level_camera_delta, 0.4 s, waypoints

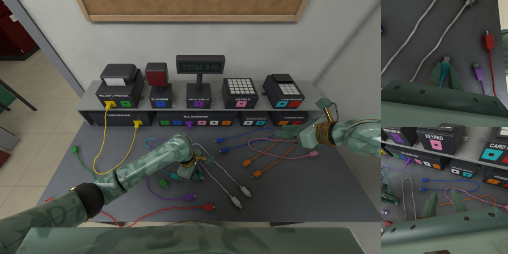R 332 433 308, -36 73 58, 85 -1 53, 35. L 29 612 206, 31 94 -13, -42 1 -91, 18. Base. Head 0 53. Camera 629, 0 80 60, 100 0 0

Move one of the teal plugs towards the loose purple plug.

R500500500500500500500 L500499500500500500515 B500500499
